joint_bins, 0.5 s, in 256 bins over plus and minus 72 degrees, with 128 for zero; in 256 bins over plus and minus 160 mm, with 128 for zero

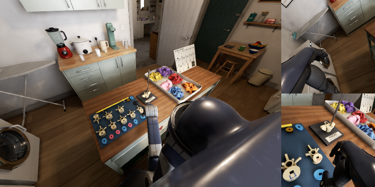R joints 86 -17 -54 115 -17 -64 32, 403 -351 911, 27 14 -95, 46 -89 0, 26, tips 16 18 106, 16 75 108, 6 43 74, -10 40 66, -22 39 59. L joints 66 91 -49 93 77 -97 22, 494 348 1273, 0 0 -100, -100 0 0, 96, tips 15 12 123, 21 -106 124, 4 -106 125, -13 -107 122, -28 -104 102. Torso joints 671. Base. Head -40 45. Camera 94 -52 1537, 54 -46 -70, -64 -76 0

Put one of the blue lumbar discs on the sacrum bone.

124 116 132 125 113 140 138 70 128 128 128 128 128 128 128 128 128 128 128 128 128 128 128 128 128 128 128 128 128 128 255 128 128 128 128 128 128 128 128 128 128 128 128 128 128 128 128 128 128 128 128 128
